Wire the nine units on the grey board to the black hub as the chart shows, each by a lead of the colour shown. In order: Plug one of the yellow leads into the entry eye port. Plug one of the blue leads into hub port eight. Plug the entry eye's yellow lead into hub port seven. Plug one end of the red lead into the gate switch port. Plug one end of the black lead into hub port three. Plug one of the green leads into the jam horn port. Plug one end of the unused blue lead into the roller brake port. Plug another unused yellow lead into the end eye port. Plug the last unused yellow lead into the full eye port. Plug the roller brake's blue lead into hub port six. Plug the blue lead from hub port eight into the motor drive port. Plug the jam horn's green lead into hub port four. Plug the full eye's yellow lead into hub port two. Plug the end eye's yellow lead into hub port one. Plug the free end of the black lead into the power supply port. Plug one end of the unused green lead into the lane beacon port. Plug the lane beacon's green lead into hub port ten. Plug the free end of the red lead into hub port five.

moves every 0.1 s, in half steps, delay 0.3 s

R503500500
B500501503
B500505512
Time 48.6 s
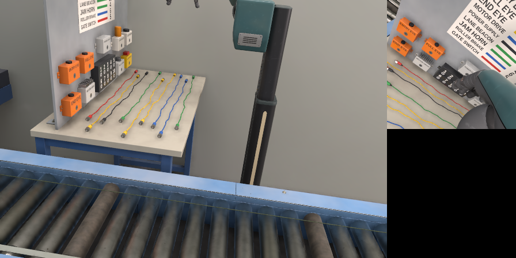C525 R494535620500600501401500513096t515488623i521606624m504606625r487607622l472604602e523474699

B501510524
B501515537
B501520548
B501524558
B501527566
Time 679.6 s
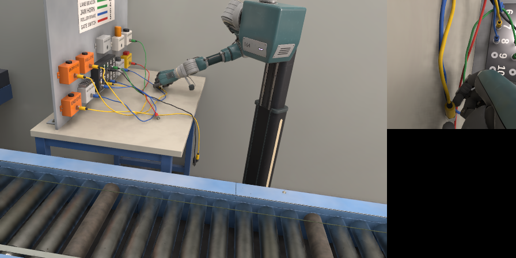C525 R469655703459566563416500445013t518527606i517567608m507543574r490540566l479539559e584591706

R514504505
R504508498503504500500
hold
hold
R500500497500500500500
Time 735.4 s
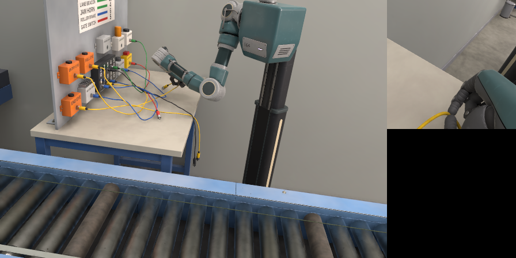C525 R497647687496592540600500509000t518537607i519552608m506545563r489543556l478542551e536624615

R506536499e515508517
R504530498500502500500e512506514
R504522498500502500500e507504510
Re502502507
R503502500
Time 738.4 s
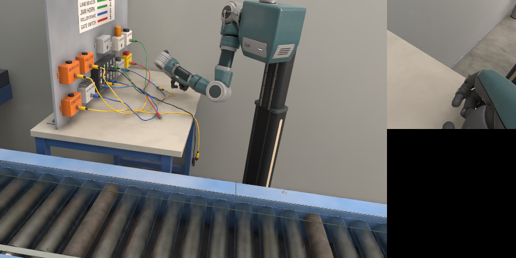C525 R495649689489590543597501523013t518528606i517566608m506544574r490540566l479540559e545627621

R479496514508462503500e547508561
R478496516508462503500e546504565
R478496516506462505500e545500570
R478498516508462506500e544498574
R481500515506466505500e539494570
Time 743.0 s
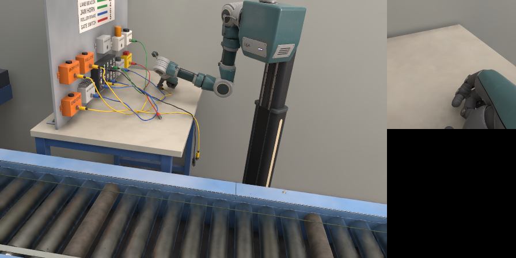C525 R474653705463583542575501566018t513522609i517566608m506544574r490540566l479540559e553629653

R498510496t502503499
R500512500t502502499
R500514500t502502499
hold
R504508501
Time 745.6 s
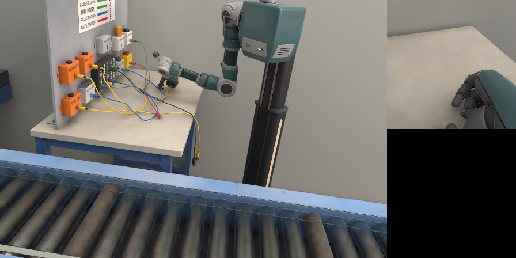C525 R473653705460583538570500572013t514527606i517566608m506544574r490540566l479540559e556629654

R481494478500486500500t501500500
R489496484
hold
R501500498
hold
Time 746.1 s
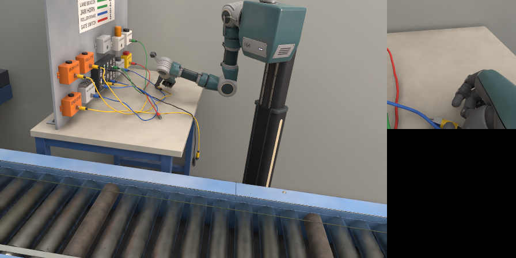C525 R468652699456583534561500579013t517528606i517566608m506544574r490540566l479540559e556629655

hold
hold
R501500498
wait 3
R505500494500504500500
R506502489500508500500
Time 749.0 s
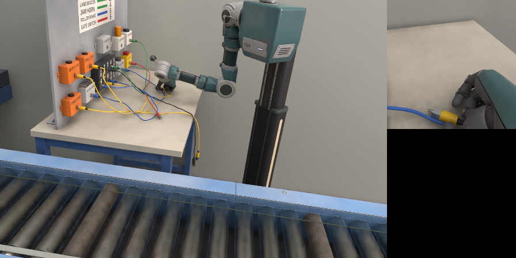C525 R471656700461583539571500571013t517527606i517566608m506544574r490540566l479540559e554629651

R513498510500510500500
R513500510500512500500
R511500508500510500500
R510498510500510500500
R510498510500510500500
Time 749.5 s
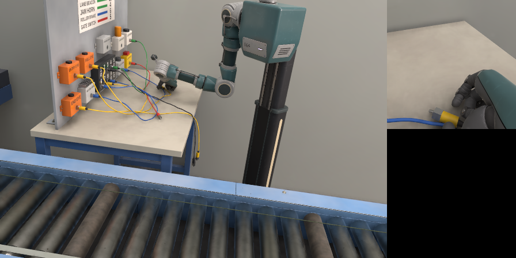C525 R474657703464583543577500564013t517527607i517566608m506544574r490540566l479540559e552629652

R506500505
R504502501
R502502497
R502504497
hold
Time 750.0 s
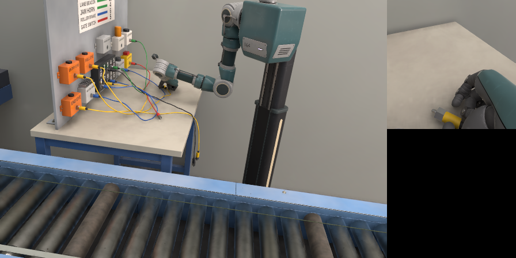C525 R476657706468583545581500558013t517527606i517566608m506544574r490540566l479540559e551629651

hold
hold
R503502500
R503504500
hold
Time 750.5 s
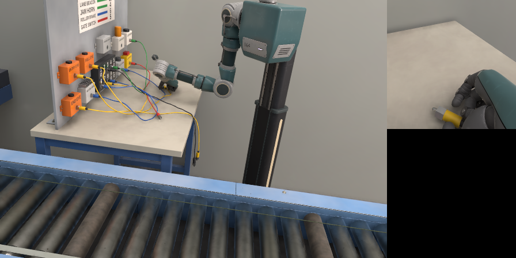C525 R476658705468583545581500558013t517527607i517566608m506544574r490540566l479540559e551629651

hold
hold
R504498498t500505500i501495500
R507496498
Ri501495500
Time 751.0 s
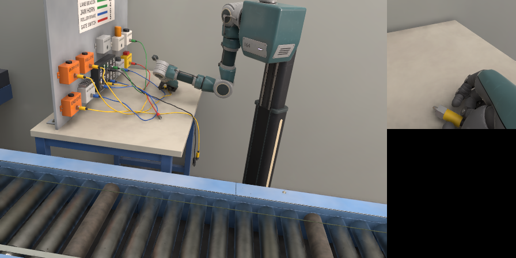C525 R476658705468583545581500558013t517527607i517566608m506544574r490540566l479540559e551629651

R506498499t500503500i501495500
Ri500495500
Rt500497500i500497500
Rt500503498i500495498m500500499r500500499
Rt501509495i502491495m500500497r500500497l500500498
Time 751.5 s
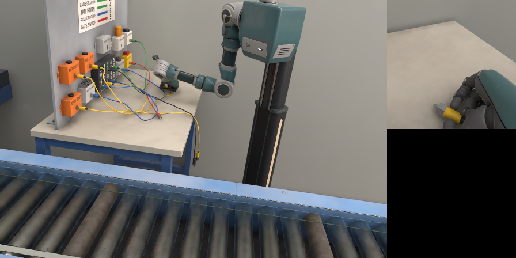C525 R477658705468583545581500558005t518532607i519559608m506544574r490540566l479540559e552629651

Rt501514493i502489493
Rt501513494m500500497r500500497l501500497
Ri502489494m500500497r500500497
Rm500500497l501501498
Ri502488494m500500497r500500497l500500498
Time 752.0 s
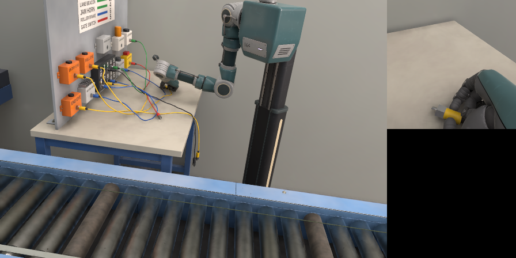C525 R477658705468583545581500558003t518533606i518557608m507544571r490540563l479540557e552629651

R500488497t503520488i505480486m500500497l500500498
R498474493t504529479i507473477m500500497r500501497l500500498
R491452488505494504500t505530478i508472475m500500497l500501498
R485436481510482507500t505529479i507473477r500501498l500501498e511498516
R479426474513474510500t504524484i506475481m500500497r500501497l500501498e519498522
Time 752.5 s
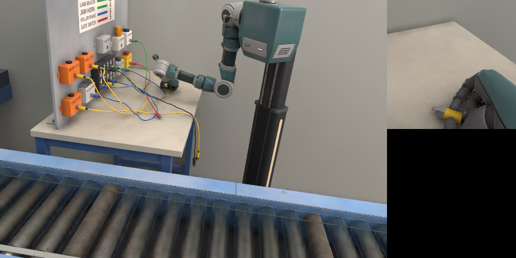C525 R476655705468583545581500558002t517534606i518558608m507544566r490540559l479540554e552629651

R473426469514470511500t503520487i505478485l500501498e514496521
R462430464517470511500t502516490i504482488m500501498l500501498e502498517
R453434456518470509500t502514492i504484490r500501499e491498516
R445438450518470506500m500501500r499502500e479498514
R440442444519470505500e470498513
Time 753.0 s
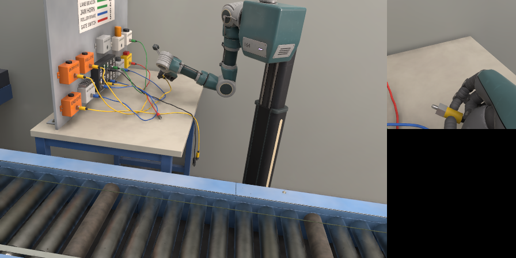C525 R469637698452575545567498574001t517535606i518558608m507544562r490541556l478542551e554629654

R439450438517472501500l500500501e461498508
R440454434517472498500e452496504
R438462430515474494500e447496497
R439472425514476491500e441494488
R439482421513478487500e439492481
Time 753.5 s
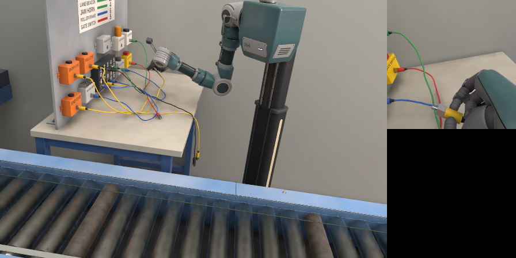C525 R453623683439567543546486588002t517534606i518558608m507545562r489543556l478542551e545628657

R439494418512478481500e438492475
R433506426508478476500e439490458
R423518439505480474500e440488444
R414524457503480472500t503518489i504481488e438482453
R411530475502482474500t503521487i505479485e431476472
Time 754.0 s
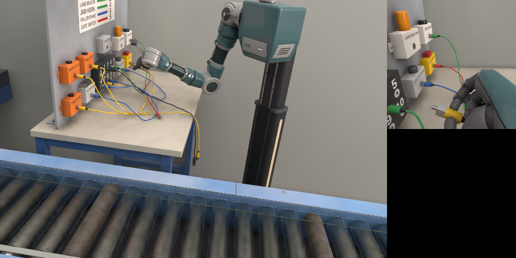C525 R436620663441571538525471592002t517534606i518558608m507545562r489543556l478542551e530626650

R426526491502486481500t504524484i506477482
R453518499t504527481i506474479
R479510501500498497500t505529478i507472476
R492504501t505528479i507473477
R497502500t504525483i506475481m500501499r500501498l500500499
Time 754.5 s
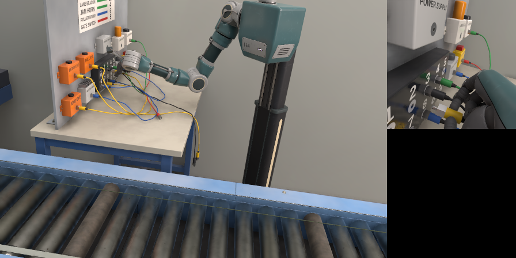C525 R416627657451581534507465594002t517535606i518558608m507545562r489543556l478542551e515621643

R499500502499500502500t503521487i505478485m500501498l500501498
Rt502517490i504482488r500501498
Rt502515492i503484490m500500499l501500500
Rm500500501r500500501
hold
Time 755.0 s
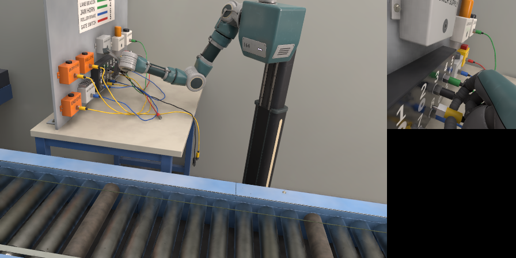C525 R415628657451581533507466594002t517535606i518558609m507546560r490544554l477543549e514621642

hold
R504498498
hold
Rt503516491m500499501l500500501
hold
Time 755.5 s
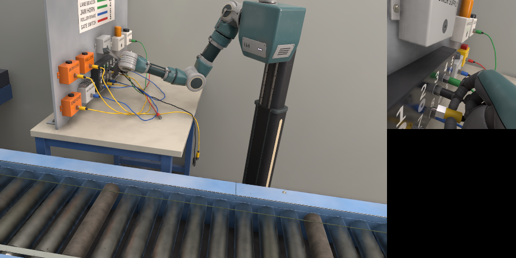C525 R415627657451581533507466594002t517534606i520558609m507545562r490544555l478542550e514621642

hold
R498496499496508495500
R494496498494516491500
R488496496491520488500t504517490i503483489r500499500
R490498497491520488500i502483489
R496496499496514492500
hold
R504498501500500500500
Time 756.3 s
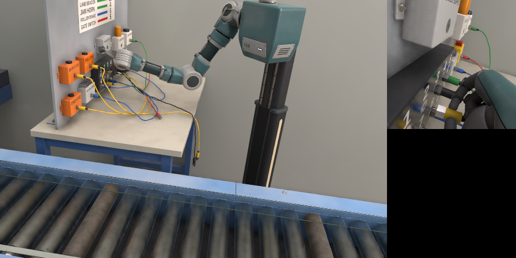C525 R413628657460585534515470594002t517534606i518557609m507545562r490543556l477542551e506616637

hold
hold
hold
hold
hold
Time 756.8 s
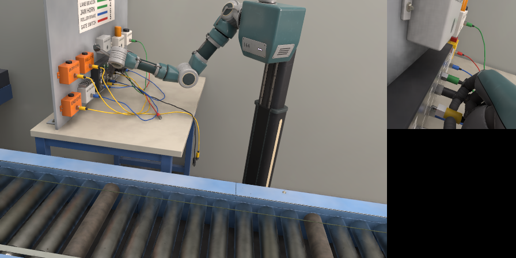C525 R413627657464587534518470594002t518534606i519557609m507545562r490543556l477542551e505615636

hold
R503498500498494493500
R502498501497490488500
R502498501497492490500
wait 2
R500496500501498498500
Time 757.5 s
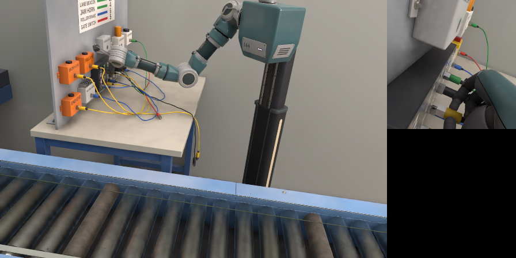C525 R413628657467589532512471595002t518534606i519557609m507545562r490543556l477542551e505615637

R497496500500498497500
R494496501
R494498501
R493498500
R492498497t503519489i504482488
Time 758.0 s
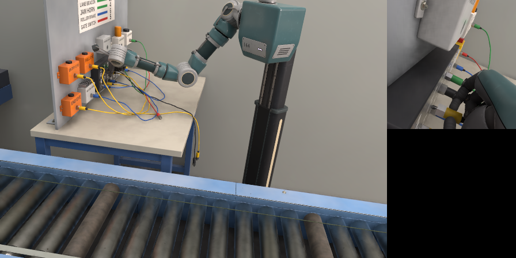C525 R412627657468590531510471595002t518534606i519557609m507545562r490543556l477542551e504614637

R494498498t503522486i504479485
R496498499t504524484i505477483
Rt505527481i506475480
Rt506529478i507473477
Rt506530476i507472475
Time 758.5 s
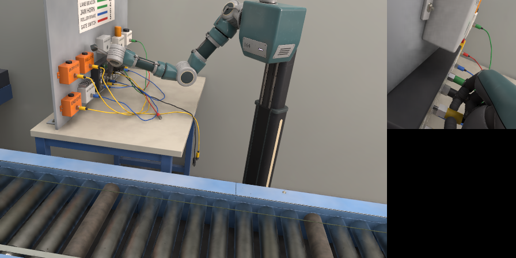C525 R411627657469590531511471595002t517535606i518557609m507545562r490543556l477542551e503614636

R494498501
R490498500t506529477
R489498502
R489498502
R486498499
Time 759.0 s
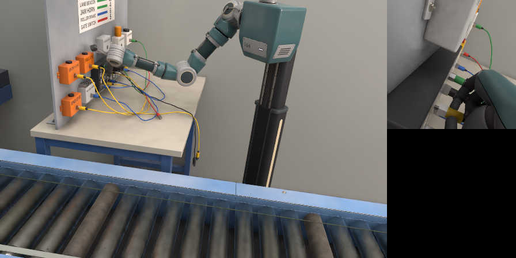C525 R410628657469590531511471595001t517536605i518559608m507545562r490543556l477542551e502613636

R485498496
R484498498
hold
R484496501t506527479
R486498499
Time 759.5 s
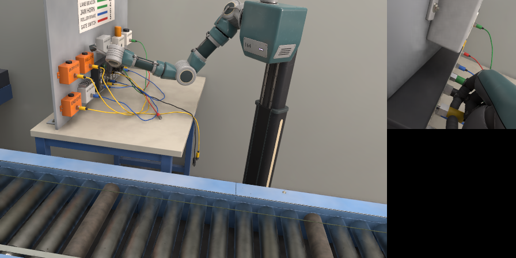C525 R410628656469590531511471595000t516537605i518559608m507545562r490543556l477542551e501612636

R486498499
hold
hold
R488500496
hold
R487500497
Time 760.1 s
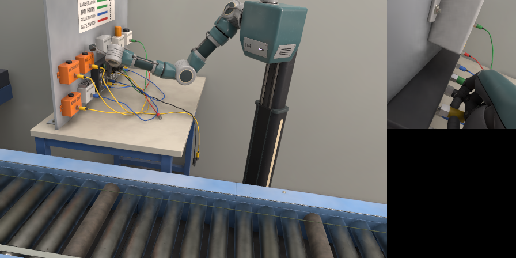C525 R409628657468590531511471595000t514537605i518560608m507545562r490543556l477542551e501612636

R486500499
R484500498
R484500495
hold
R484500498
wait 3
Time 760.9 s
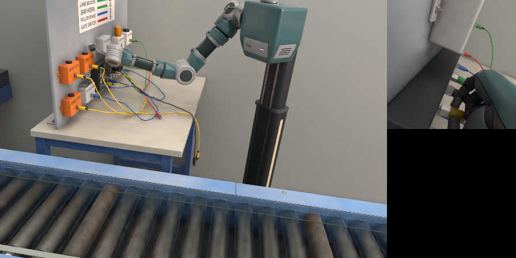C525 R409628657469590531511471595000t514538604i518561608m507545562r490543556l477542551e501612635

R485500496
hold
R482500497
R481500498
R482502497
R486500495
hold
R487498497
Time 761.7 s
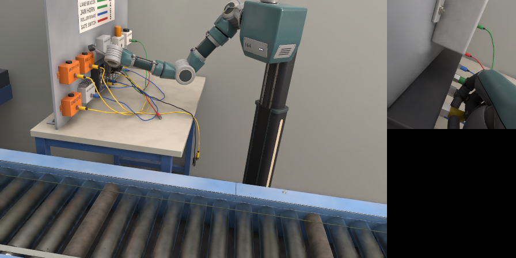C525 R408628657469590531511471595000t514538604i518561608m507545562r490543556l477542551e500612635

hold
R485500496
hold
hold
R494498501t506521486i506474483
R502496504t502508496i502490496
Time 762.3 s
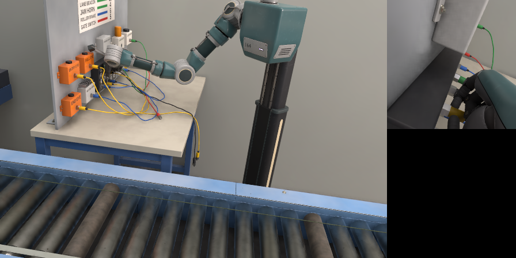C525 R408628656468590531512471595000t514538604i518561608m507545562r490543556l477542551e500611635

R505496504t500499500i500500501
Ri500502500
Rt500499500i500502500
R506494499t500499499i500502499
R512488497t500496500i499504499
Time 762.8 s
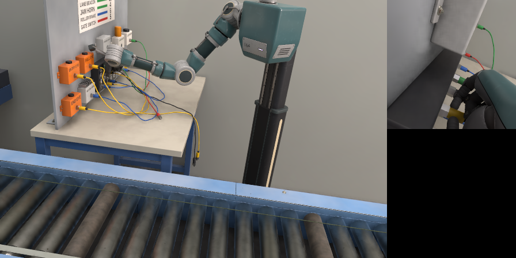C525 R408628657468590531511471595003t514535605i518561609m507545562r490543556l477542551e501613636

R518482493
R523472490t500497500i500501500
R523466487t502498500m500499505r500498504l500500503e507502478
R517474491t502499501m500498507r500499504l500499503e505500476
Rt503499501i500499500m500498508r500498507l501498504
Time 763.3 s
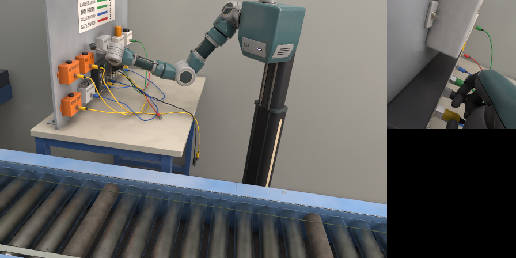C525 R411624656468590531510471595009t514531605i517566608m507545562r490543556l477542551e502613636

R503498500m500500506r500500504l501497506
Rt501500501m500501505r500500503l501497504
Rr500500502l501499503
Rr500500502l501500502
R512490494t500497500i500503500r500500502
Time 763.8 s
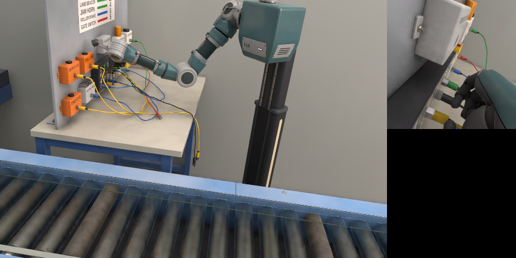C525 R413622655468590531510471595009t517530606i518564608m507543572r490541563l478539558e503614633

R527478485
R542472474504494498500t500497500r500499501
R555476467512484497500
R562484462520476493500
R562492462523472493500
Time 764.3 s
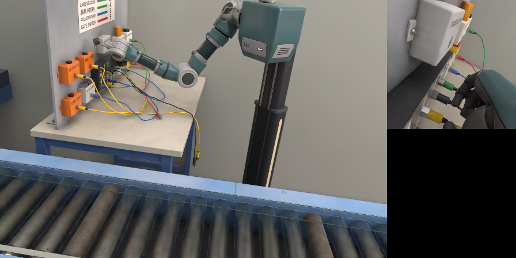C525 R417618652468590531509470595013t517527606i518567608m507544574r490541565l479539560e506615632

R559500462524472491500
R561506463525472494500
R561508463525472494500e553524536
R560508460523470493500
R560508460524470491500
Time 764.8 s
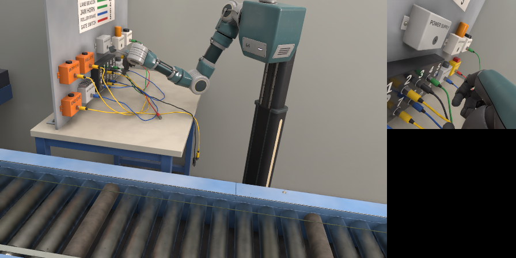C525 R432616643465584541485452586014t517527606i518567608m507544574r490540566l479539560e521623637

R562510459523470493500
R560510458525472494500
R561510456525472494500
R560510455523470493500e539504535
R562508455523470493500e535502537
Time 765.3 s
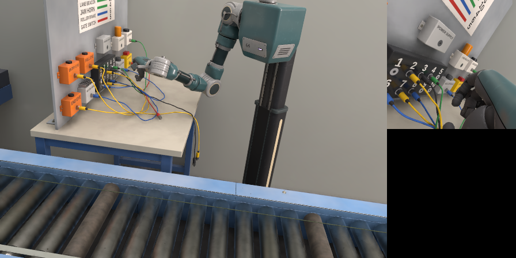C525 R447619632458577549461436566014t517527606i518567608m507544574r490540566l479539560e535628646

R564506453525470494500
R564508449525470494500
R564508446523470493500
R566506447522470494500
R567506445524470495500e524498518
